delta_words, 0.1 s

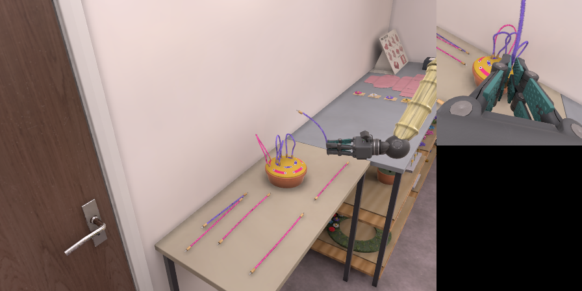R 400 673 1164, -92 14 37, 36 -9 93, 7. Base. Camera 847, -4 48 88, 100 8 0

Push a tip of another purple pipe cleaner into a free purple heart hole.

R left 36 down 8 near 11 tipnear 2 ccw 1 tipleft 8 close 7 B500500500
